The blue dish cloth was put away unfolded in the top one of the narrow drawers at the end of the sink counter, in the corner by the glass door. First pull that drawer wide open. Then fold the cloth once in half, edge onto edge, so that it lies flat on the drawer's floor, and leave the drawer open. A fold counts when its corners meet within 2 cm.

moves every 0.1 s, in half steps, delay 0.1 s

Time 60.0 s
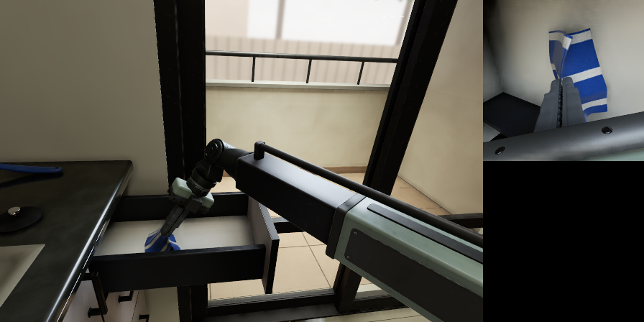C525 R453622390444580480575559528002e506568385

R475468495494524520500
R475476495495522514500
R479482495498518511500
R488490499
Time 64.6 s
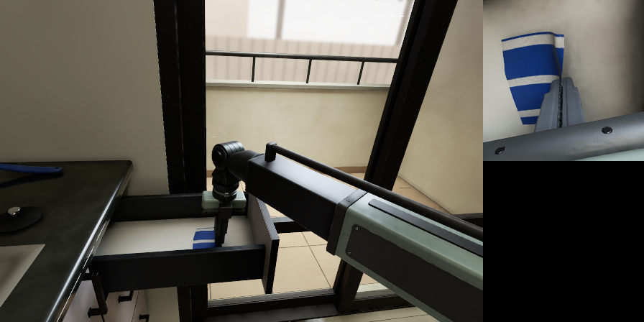C525 R490633397496600499598504522002e511566379

R509496501508492467500
R506490502508492467500
R506484502509492465500
R506478502511492466500
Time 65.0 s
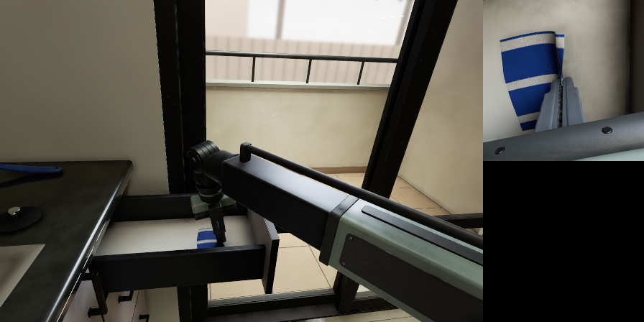C525 R491632397520598506594479527002e498566376

R508474503511492466500
R509470501511492466500
R511466502511492466500
R515460503512490467500
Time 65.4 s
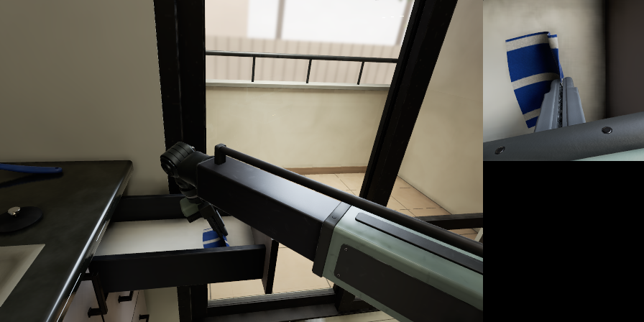C525 R493626398542590515585456530002e486566372

R523456506512490467500
R527454506511492469500
R529458507511496473500
R527466506508498481500
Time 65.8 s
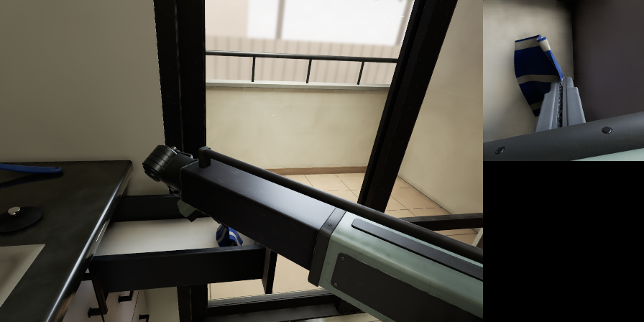C525 R497618399559577525571436530002e478566367

R518480505505500489500
hold
hold
R500500500
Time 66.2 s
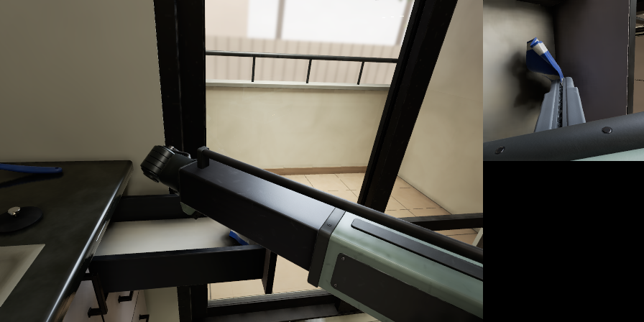C525 R500614399564572527566431528002e478566366

hold
hold
hold
hold
